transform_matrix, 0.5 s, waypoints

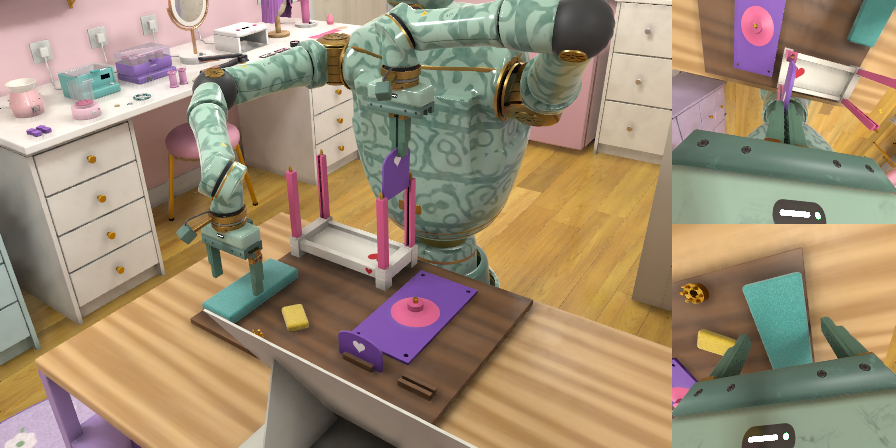R 584 -102 828, 1 0 -100, 1 -100 0, 98. L 329 98 1045, 2 0 -100, 1 -100 0, 3. Base. Camera 1234 686 1501, -67 -56 -49, -61 79 -5
right matrix: 1.000 0.012 0.009 0.584 0.012 -1.000 -0.002 -0.102 0.009 0.002 -1.000 0.828; gripper: 0.098
left matrix: 1.000 0.008 0.018 0.329 0.008 -1.000 -0.002 0.098 0.018 0.002 -1.000 1.045; gripper: 0.003
base: 0.000 0.000 0.000

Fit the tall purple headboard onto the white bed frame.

left matrix: 1.000 0.001 0.017 0.328 0.001 -1.000 -0.001 0.097 0.017 0.001 -1.000 0.960; gripper: 0.000
